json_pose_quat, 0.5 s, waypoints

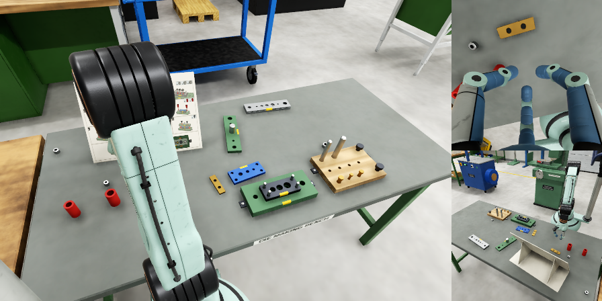R 357 72 129, 1 -1 -100, -78 -62 0, 30, tips 0 -23 146, 20 12 146, -20 11 146. Base. Camera -219 -12 759, 64 -25 -73, -33 -94 3
{"arm": {"position": [0.357, 0.072, 0.129], "rotation": [0.001, 0.900, -0.436, 0.005], "gripper": 0.030, "thumb": [0.000, -0.023, 0.146], "index": [0.020, 0.012, 0.146], "middle": [-0.020, 0.011, 0.146]}, "base": [0.000, 0.000, 0.000]}

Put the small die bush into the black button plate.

{"arm": {"position": [0.358, 0.074, 0.071], "rotation": [-0.004, 0.901, -0.433, 0.002], "middle": [-0.020, 0.011, 0.147]}}
